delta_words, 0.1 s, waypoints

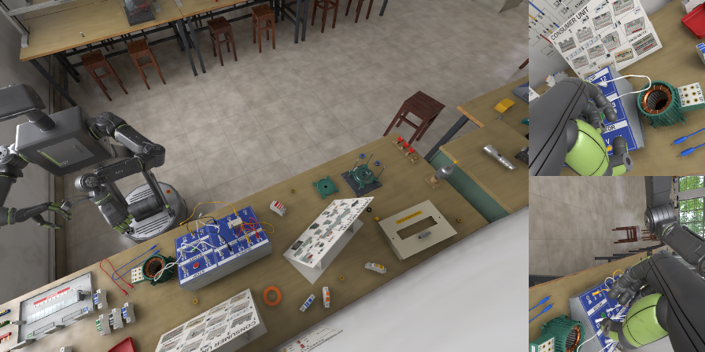R -834 872 328, 53 80 -28, 47 -1 88, 25, tips 15 27 124, 21 66 126, 4 67 125, -13 67 122, -27 69 110. L -612 921 328, 0 100 0, -63 0 78, 10, tips 17 -29 106, 18 -65 107, 6 -43 74, -10 -40 66, -22 -39 60. Base. Camera 2018, -4 86 51, 100 4 0

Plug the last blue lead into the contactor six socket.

R right 0 tipaway 0 open 1t500500500i500500500m500500500r500500500l500500500 L down 110 away 10 tipleft 1 open 1t500500500i500500500m500500500r500500499l500500500 B500499500
